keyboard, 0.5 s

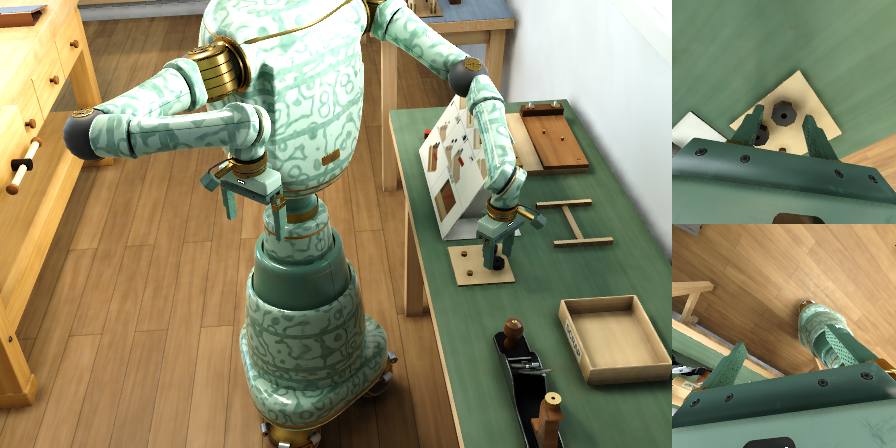R -189 859 1177, -1 100 1, -81 -1 58, 110. L 319 1119 1367, 0 100 0, -75 0 -66, 55. Base. Camera 1157, -3 59 80, 100 4 0

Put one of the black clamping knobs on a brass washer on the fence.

L> f13 s1
